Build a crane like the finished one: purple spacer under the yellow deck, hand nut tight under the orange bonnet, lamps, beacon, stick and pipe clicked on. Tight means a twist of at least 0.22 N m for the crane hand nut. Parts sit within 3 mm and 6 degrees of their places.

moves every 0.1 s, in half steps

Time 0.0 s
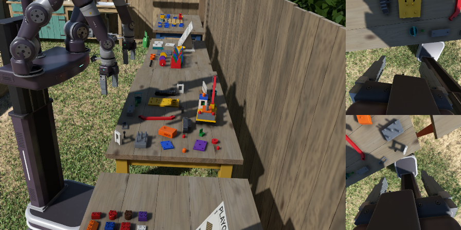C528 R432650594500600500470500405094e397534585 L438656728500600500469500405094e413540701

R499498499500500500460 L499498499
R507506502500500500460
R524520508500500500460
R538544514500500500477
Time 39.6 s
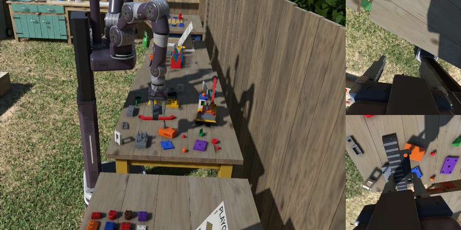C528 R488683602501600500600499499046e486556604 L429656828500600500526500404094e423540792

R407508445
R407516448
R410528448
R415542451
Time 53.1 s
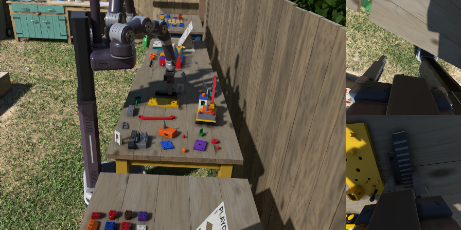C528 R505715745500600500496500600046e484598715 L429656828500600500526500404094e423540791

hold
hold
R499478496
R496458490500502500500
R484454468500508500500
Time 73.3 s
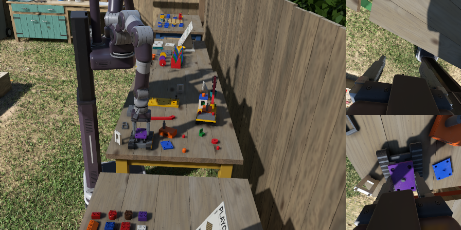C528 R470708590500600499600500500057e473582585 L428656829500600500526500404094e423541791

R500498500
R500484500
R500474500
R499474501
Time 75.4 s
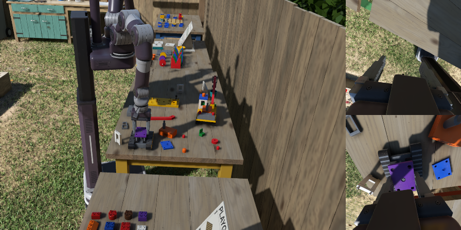C528 R470707590499600500600501500057e473580585 L429656828500600500526500404094e423540791

R499520499
R500516500
R500508500
hold
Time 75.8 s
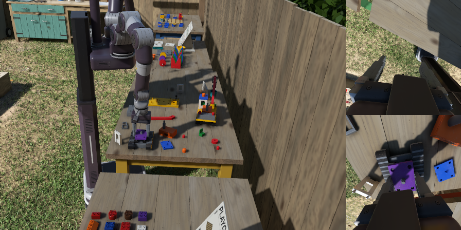C528 R470710590499600500600501500057e474583585 L429656828500600500526500404094e423540791

hold
R500506500
R500512500
R500512500
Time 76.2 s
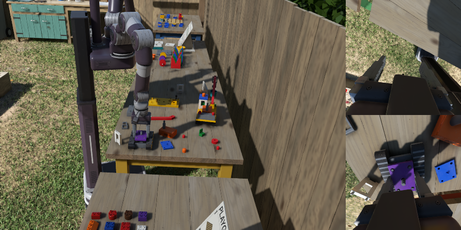C528 R470712590500600500600500500057e474585585 L429656828500600500526500404094e423541791

R500510500
hold
R500500500500502500510
R500500500500502500508
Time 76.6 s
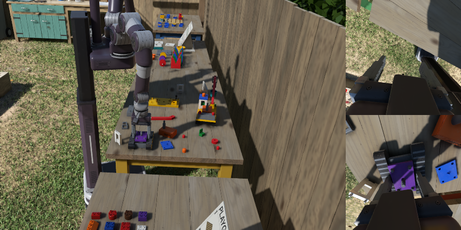C528 R470713590500600500600500499067e474586584 L429656828500600500526500404094e423541791

hold
hold
hold
R500490500
R500478500
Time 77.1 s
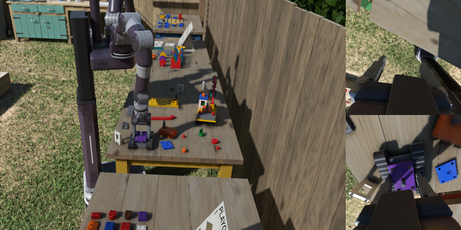C528 R470712590500600500600500499065e474585585 L429656828500600500526500404094e423541791

R499468501
R499464499
R500466500
R499472501
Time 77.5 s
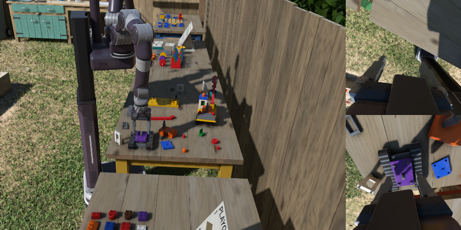C528 R470705590500600500600500499065e473578586 L429656828500600500526500404094e423540791

R499484501
hold
hold
hold
hold
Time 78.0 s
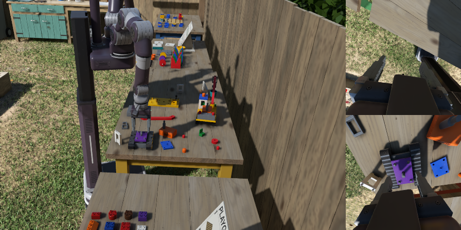C528 R470703590500600500600500499065e473576586 L429656828500600500526500404094e423540791

R507488519500510500488
R516474540500520500500
R525472564500516500500
R532476583500508500500
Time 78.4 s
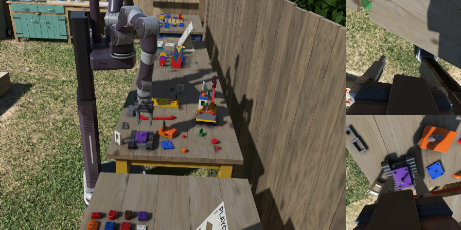C528 R474698601500600500599500489053e479572592 L429656828500600500526500404094e423540791

R534482594500500500500
R537486597500494500500
R538490602501486499500
R538492602501480499500
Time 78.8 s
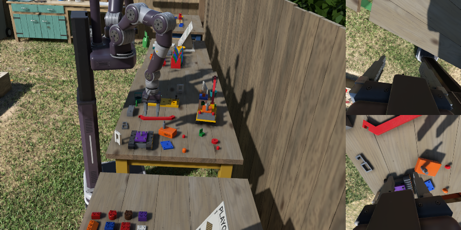C528 R483695623499600499600501496053e495571611 L429656828500600500526500404094e423540791

R537494600501478499500
R535494601503478500500
R535496601503478500500
R537498600501478499500
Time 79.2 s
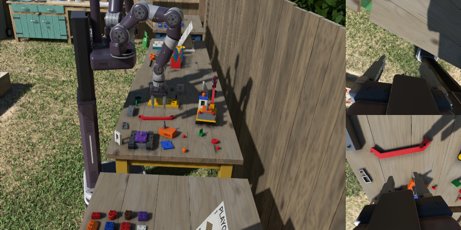C528 R491694645499600499599501512053e506569641 L429656828500600500526500404094e423540791

R540498600503480497500
R538498602504482499500
R537500600503488500500
R540502600
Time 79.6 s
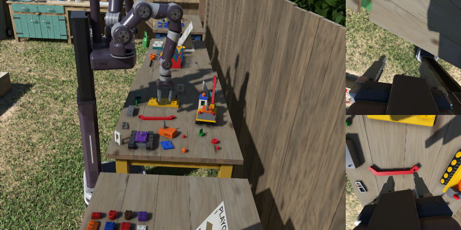C528 R499694668500600499597501522053e505568667 L429656828500600500526500404094e423540791

R540502600503500500500
R537502597503502500500
R532504583501506499500
R528506567501510499500e497510547 Le499500499
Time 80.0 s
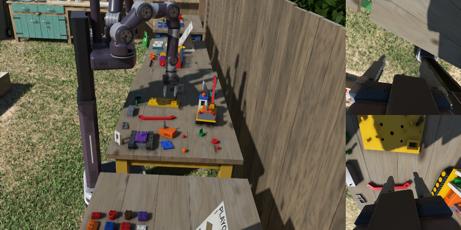C528 R506695688500600499598500519053e501568683 L429656829500600500526500404094e423540791

R525506559501514499500
R526512566501522499500
R530520576501530499500
R522528561500528500500
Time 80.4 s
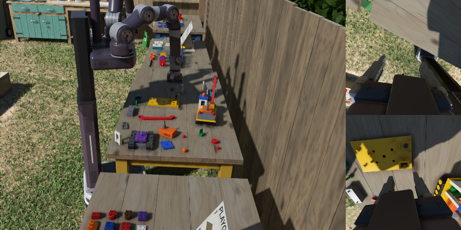C528 R512699703500600499600500501053e500573693 L429656828500600500526500404094e423540791

R510532534500520500500
R504522513503512500500
hold
R500498497501500499500
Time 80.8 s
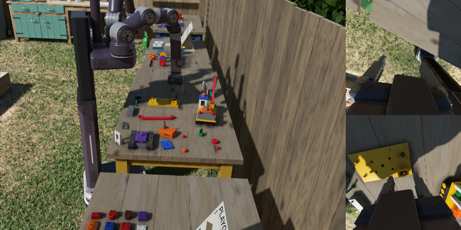C528 R513703706499600500600501493053e500578695 L429656828500600500526500404094e422540791

hold
hold
hold
hold
